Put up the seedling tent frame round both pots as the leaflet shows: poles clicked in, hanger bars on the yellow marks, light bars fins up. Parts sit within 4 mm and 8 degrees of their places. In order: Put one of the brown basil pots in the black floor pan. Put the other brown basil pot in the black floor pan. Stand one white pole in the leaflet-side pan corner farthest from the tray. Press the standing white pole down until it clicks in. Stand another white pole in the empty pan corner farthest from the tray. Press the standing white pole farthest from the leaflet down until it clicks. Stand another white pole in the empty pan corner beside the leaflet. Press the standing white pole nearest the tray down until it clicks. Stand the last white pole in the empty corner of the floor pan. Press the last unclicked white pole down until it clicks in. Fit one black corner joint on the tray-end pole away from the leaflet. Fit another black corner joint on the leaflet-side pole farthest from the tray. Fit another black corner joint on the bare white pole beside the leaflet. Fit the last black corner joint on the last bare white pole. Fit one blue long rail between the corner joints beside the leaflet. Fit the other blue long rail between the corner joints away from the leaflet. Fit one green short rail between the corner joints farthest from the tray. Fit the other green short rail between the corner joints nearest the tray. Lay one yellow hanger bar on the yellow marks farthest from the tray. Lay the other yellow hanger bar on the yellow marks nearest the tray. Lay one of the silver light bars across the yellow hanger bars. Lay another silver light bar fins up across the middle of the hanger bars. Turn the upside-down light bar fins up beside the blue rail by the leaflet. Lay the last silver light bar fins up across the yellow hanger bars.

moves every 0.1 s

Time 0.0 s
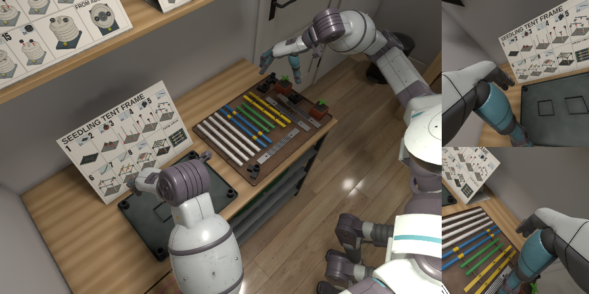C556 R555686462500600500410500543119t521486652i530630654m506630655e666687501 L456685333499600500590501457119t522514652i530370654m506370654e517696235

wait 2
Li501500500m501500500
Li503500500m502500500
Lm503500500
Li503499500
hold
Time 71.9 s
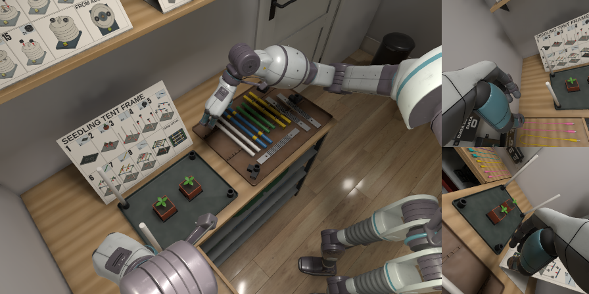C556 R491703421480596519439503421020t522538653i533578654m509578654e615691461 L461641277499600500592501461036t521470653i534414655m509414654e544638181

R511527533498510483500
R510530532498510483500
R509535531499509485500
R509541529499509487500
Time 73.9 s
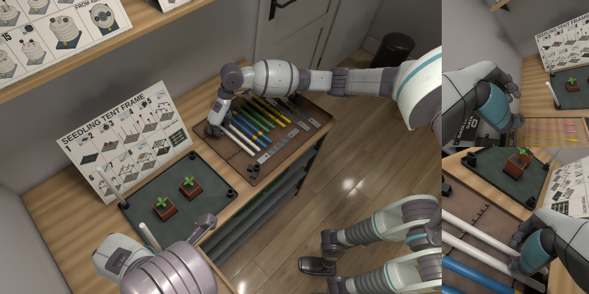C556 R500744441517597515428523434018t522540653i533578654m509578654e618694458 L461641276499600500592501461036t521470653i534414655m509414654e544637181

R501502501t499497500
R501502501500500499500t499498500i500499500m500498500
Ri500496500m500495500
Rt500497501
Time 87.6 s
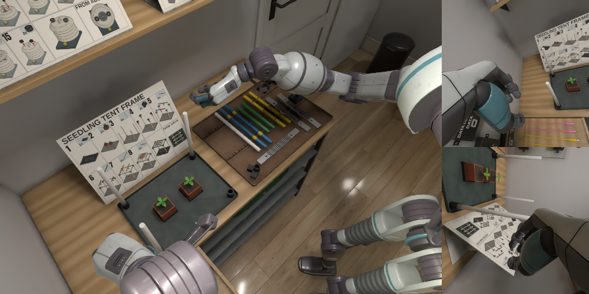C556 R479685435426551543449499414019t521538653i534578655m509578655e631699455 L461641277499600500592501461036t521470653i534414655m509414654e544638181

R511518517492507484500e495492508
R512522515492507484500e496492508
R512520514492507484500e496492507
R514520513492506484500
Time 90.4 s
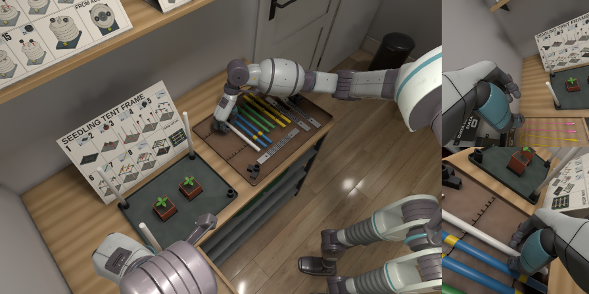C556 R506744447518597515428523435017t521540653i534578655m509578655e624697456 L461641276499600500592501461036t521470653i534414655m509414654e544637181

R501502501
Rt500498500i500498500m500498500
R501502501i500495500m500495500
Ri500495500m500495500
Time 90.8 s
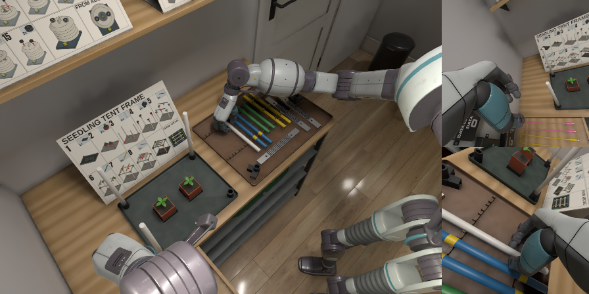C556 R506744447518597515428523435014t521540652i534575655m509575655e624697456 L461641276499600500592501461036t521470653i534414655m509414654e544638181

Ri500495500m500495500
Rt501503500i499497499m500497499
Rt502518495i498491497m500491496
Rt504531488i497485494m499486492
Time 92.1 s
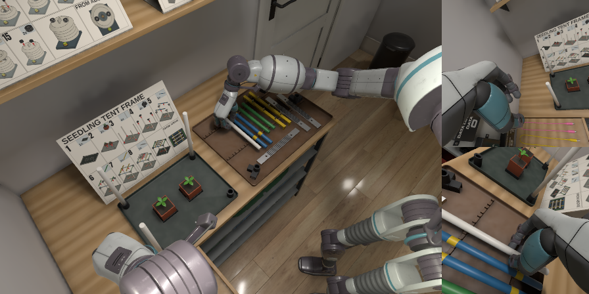C556 R507740447518597515428523435009t521542652i534572654m508572654e624696458 L461641277499600500592501461036t521470653i534414655m509414654e544637181

R492467494500497504500
R487464490501495507500
R485465486502492511500
R486470484502490514500e502504497
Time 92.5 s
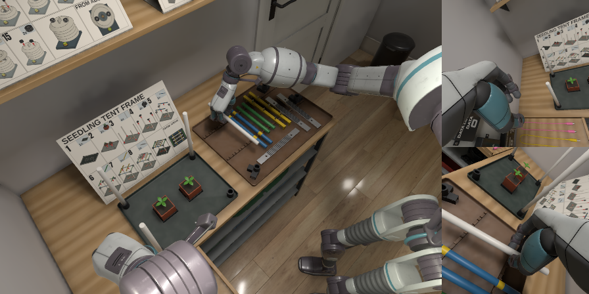C556 R501724443503598519432516429009t521542652i534572654m508572654e621693460 L461641277500600500592501461036t521470653i534414655m509414654e544637181

R489475482502490516500
R491478481502490516500
R492478480502490516500
R493480479502490516500
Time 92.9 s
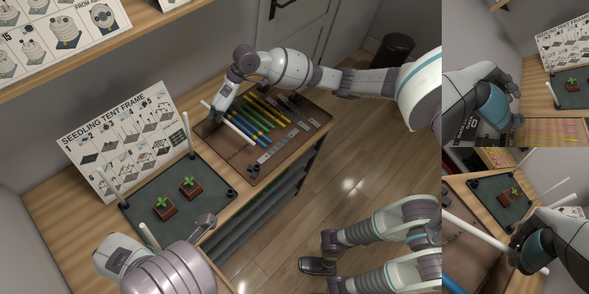C556 R495714435478595521441503419009t521542652i534572654m508572654e624696458 L461641277499600500592501461036t521470653i534414655m509414654e544637181

R495481477502490517500
R496482476502489517500
R498483475502489516500
R499483474502490516500
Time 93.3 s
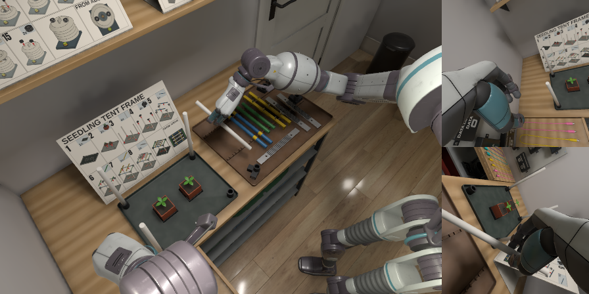C556 R493706425453586518454494411009t521542652i534572654m508572654e629700454 L461641277500600500592501461036t521470653i534414655m509414654e544638181

R501484474502490516500
R502485473502490516500t504535485m499483492
R503486473502489516500
R504487473502489516500
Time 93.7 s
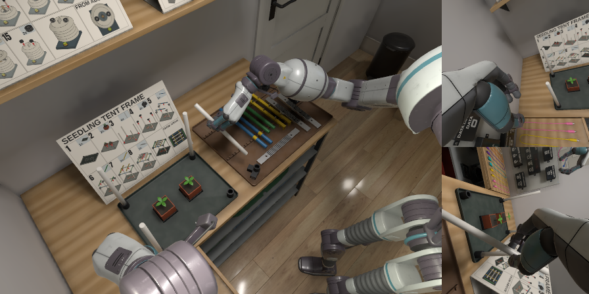C556 R493699413432572512471488405009t521542652i534572654m508572654e635704450 L461641277500600500592501461036t521470653i534414655m509414654e544638181

R506488473502490516500
R507489473502490517500
R507490472502490517500
R508491472503489516500
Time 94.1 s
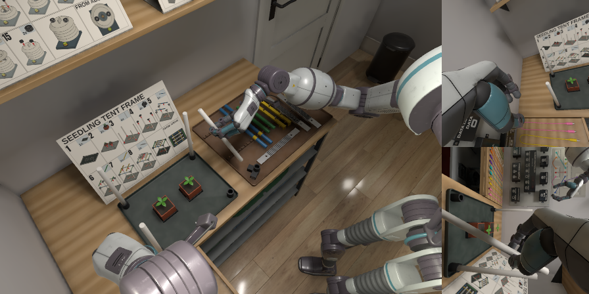C556 R495694401415553503488487402009t521542652i534572654m507572654e642709444 L461641277500600500592501461036t521470653i534414655m509414654e544638181

R508492472503489516500
R509492473502490516500
R510493473502490516500
R511494473502489516500
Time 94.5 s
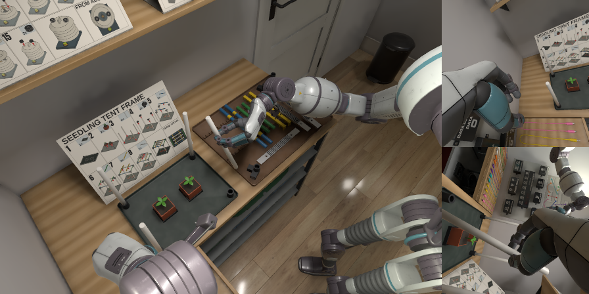C556 R498690389406532491506490401009t521542652i534572654m507572654e648712439 L461641277500600500592501461036t521470653i534414655m509414654e544638181

R511495473502489516500
R512496472502490516500
R513498470503490516500
R515501468503490516500
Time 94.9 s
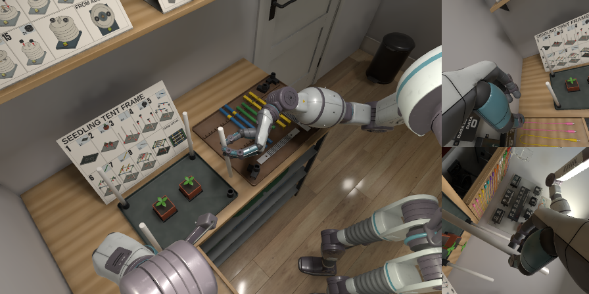C556 R503687376403510477522497403009t521542652i534572654m507572654e652716432 L461641277500600500592501461036t521470653i534414655m509414654e544638181

R515508469502492513500
R515515471501494508500e514511473
R510518482e511508480
R504517493500499501500e507504489
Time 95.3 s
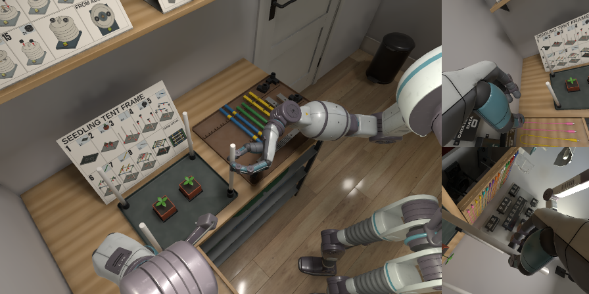C556 R509693366404501471529501404009t521542652i534572654m507572654e658720421 L461641276499600500592501461036t521470653i534414655m509414654e544637181

R500510500
R499503501
hold
hold
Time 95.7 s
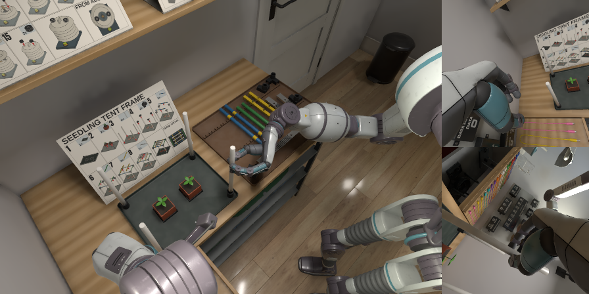C556 R509695366404500471529501404009t521542652i534572654m507572654e659720420 L461641277499600500592501461036t521470653i534414655m509414654e544638181

hold
R499501499
R498502499
R498503499
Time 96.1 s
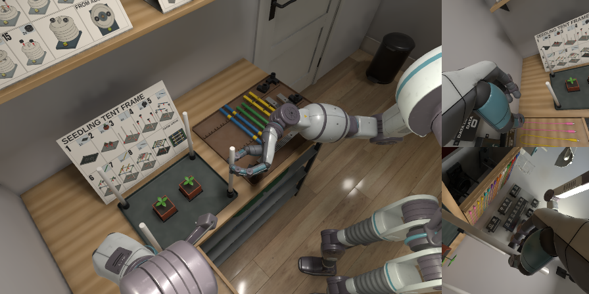C556 R508695365404500471529501404009t521542652i534572654m507572654e658721420 L461641277499600500592501461036t521470653i534414655m509414654e544638181

R499504500
R500505500
R501505500
R501505500
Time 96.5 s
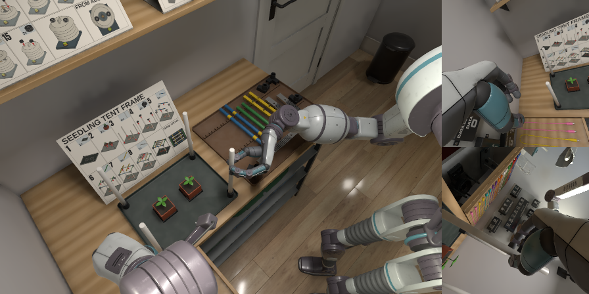C556 R508697365404500471529501404009t521542652i534572654m507572654e659721419 L461641277499600500592501461036t521470653i534414655m509414654e544638181

R500506500
R500506500
R500506500
R500506500
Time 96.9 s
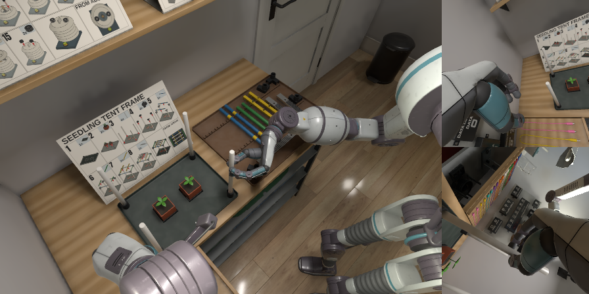C556 R508700365404500471529501404009t521542652i534572654m507572654e659721418 L461641277499600500592501461036t521470653i534414655m509414654e544638181

R500506500500500499500
R500506500
R500506500
R500506500
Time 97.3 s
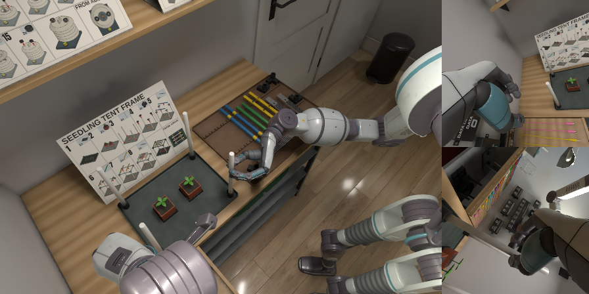C556 R508702365404501471529500404009t521542652i534572654m507572654e660721418 L461641277499600500592501461036t521470653i534414655m509414654e544638181

R500505500
R500505500
R500505500
hold
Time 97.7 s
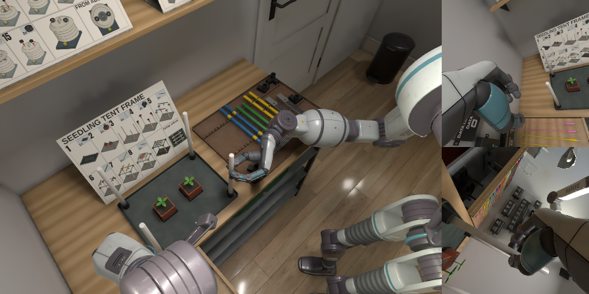C556 R508704365404501471529500404009t521543652i534572654m507572654e660721417 L461641277499600500592501461036t521470653i534414655m509414654e544638181

R500502500
hold
R500500500
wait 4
Rt504528489i497485494m500486493
Rt501511497i499494498m500494498
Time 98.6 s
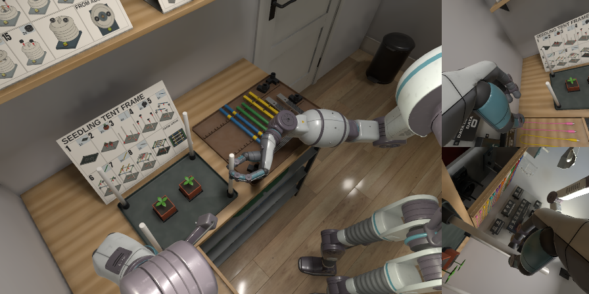C556 R508704365404501471529500404010t521542652i534572654m508572654e660721417 L461641277499600500592501461036t521470653i534414655m509414654e544638181

Rt500499500i500501500m499500500
Rm500501500
Ri500501500
Rt500500499i500501500m500501500
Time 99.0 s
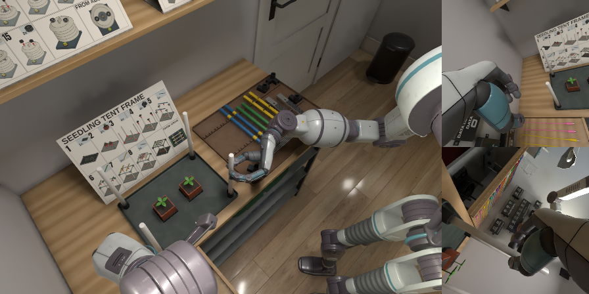C556 R508704365404501471529500404014t520540653i534574655m508574655e660721417 L461641277499600500592501461036t521470653i534414655m509414654e544638181

Rt500498500i500503500m500503500
Rt501494500i500507500m500507500
Rt501494501i500507500m501507500
Rt501496501
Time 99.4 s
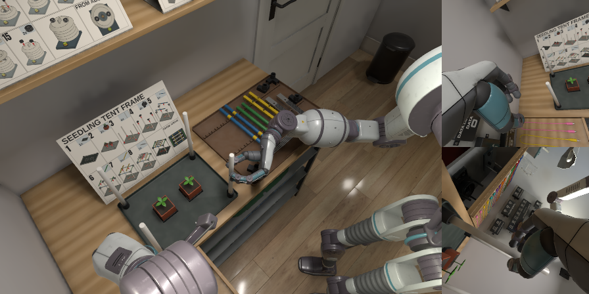C556 R508704365404501471529500404026t521535653i534581655m508581655e660721417 L461641277499600500592501461036t521470653i534414655m509414654e544638181

R500499500
R500494500t500501500m501500500
R500487500
R500475500
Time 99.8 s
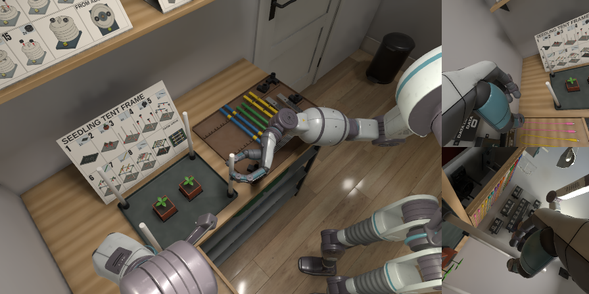C556 R508700365404501471529500404026t521535653i534582655m509581655e660721418 L461641277499600500592501461036t521470653i534414655m509414654e544638181

R500464500
R500455500
R500452501e482494518
R500454501
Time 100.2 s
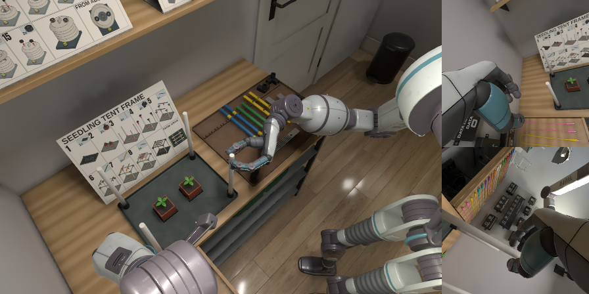C556 R508682366404502471529500404026t521535653i534582655m509581655e654718426 L461641277499600500592501461036t521470653i534414655m509414654e544638181

R499460502
R496476509
R493492517
R495505516
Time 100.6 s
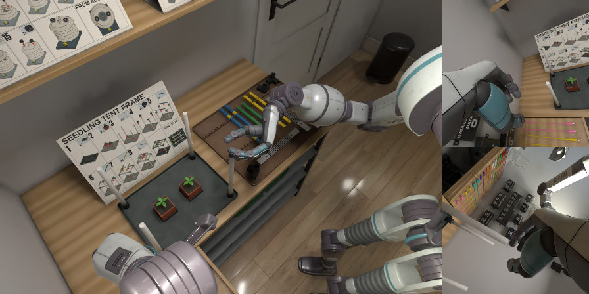C556 R506673370404502471529500404026t521535653i534582655m509581655e648716432 L461642277500600500592501461036t521470653i534414655m509414654e544638181

R498510508
R499512502
R500513500
R499514500i501500500
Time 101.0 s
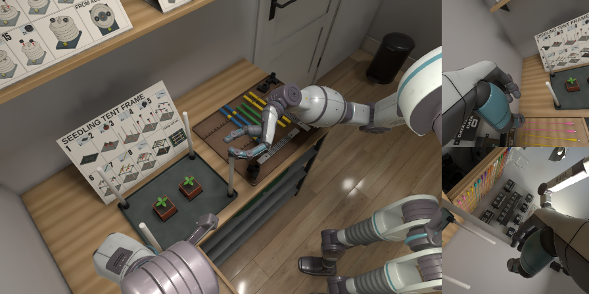C556 R506676371404500471529500404026t521535653i531580654m509581655e650716431 L461641276499600500592501461036t521470653i534414655m509414654e544637181

R499515500
R499514501
R499514501
Ri504502500
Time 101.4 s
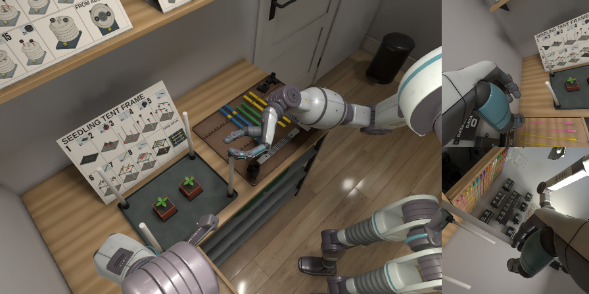C556 R506677371404500471529498404026t521535653i530580654m509581655e651717429 L461642276500600500592501461036t521470653i534414655m509414654e544638181

Ri505502500
R499512501i506502501
R499507500
R499500500t500498500i507503501m500502500
R497492502t500495500i508507500m500505499
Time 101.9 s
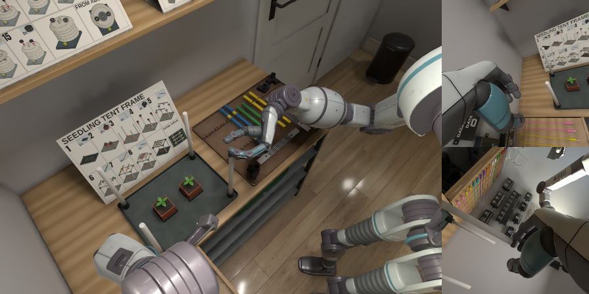C556 R506676371404501471529498404026t521535653i532581655m509582655e650717430 L461642276500600500592501461036t521470653i534414655m509414654e544638181

R495485506503500499500i507508500
R490487516503501494500i505507500m500503500e482488523
R485495526503501489500i499502500e479481531
R487505528503501484500i496498500e483476535
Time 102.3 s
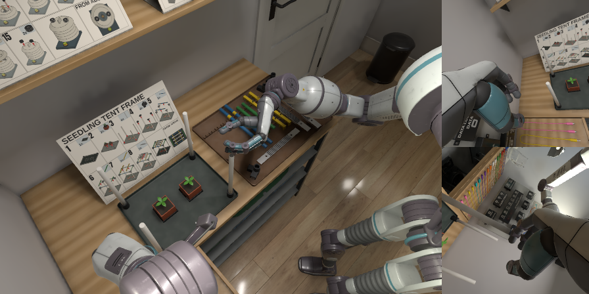C556 R502672377405510472528499404037t521530653i539589655m509586654e643712440 L461641276499600500592501461036t521470653i534414655m509414654e544638181

R492510525503502482500i495497500e488473534
R498515520503503481500e494474532
R502517517503503482500
R506518514503502482500
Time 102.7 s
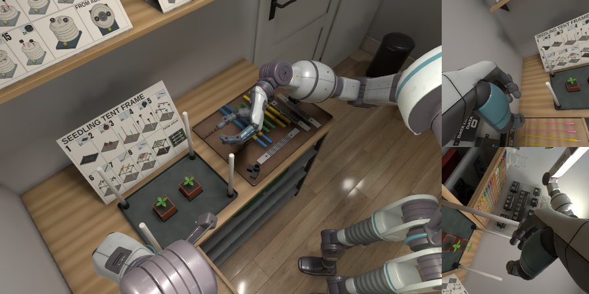C556 R501679387410536476524495403036t521530653i534586655m509586655e640701453 L461641277500600500592501461036t521470653i534414655m509414654e544638181

R509519513504502481500
R512520510504502481500
R514521508503502481500
R515520505503502481500
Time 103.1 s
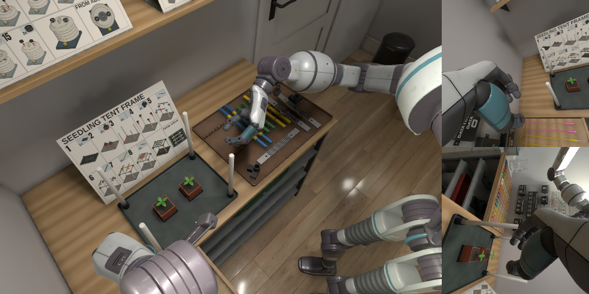C556 R506688392422559481520494402036t521530653i534586655m509586655e639691462 L461641277499600500592501461036t521470653i534414655m509414654e544638181

R516520504504501481500
R517520502504501481500
R517520501504501481500
R517520499503502481500
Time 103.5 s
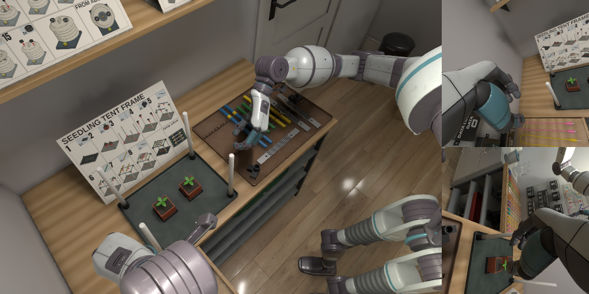C556 R514697393440579486516495401036t521530653i534586655m509586655e636682469 L461641277499600500592501461036t521470653i534414655m509414654e544638181

R516520499503502481500
R517520499504501481500
R517520498504501481500
R516521497504502481500
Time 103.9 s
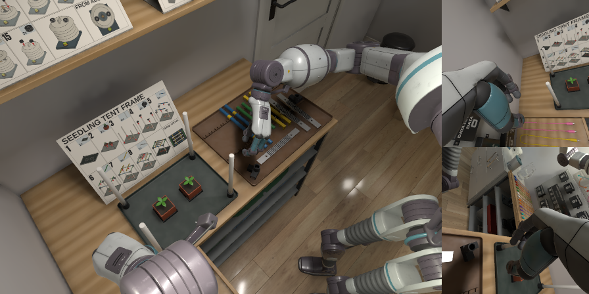C556 R522706393464593492512497401036t521530653i534586655m509586655e631676473 L461641277499600500592501461036t521470653i534414655m509414654e544638181

R515522497504502481500
R514523497504502481500
R513526496503501482500e484510493
R512531496502501485500e490514490
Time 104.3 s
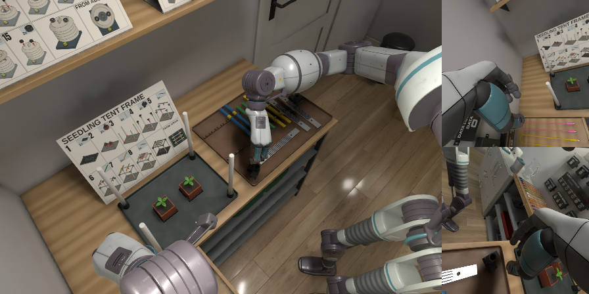C556 R529716392489599498509499400036t521530653i534586655m509586655e624677472 L461641277499600500592501461036t521470653i534414655m509414654e544638181

R510535497502501489500
R506530498502501494500
R502521499
R500510500
